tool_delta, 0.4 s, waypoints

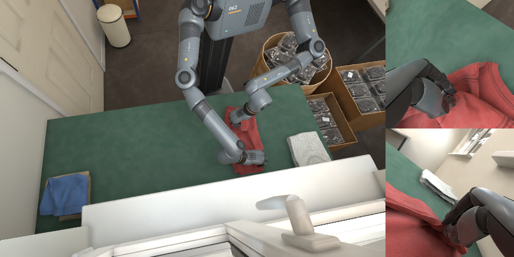R 331 940 222, 44 90 -4, 90 -44 0, 0, tips 16 42 122, 24 52 125, 6 53 125, -13 48 121. L 245 922 422, 30 95 5, 94 -30 18, 0, tips 16 -44 121, 24 -57 125, 6 -53 124, -13 -48 121. Base. Camera 974, 1 93 38, 100 -1 0

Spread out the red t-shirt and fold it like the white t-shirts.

R500497501499500499500t505531484i498479489m500488494r500501500 L501495504498500500500t505471484i498523489m500510495r500500500 B500500500
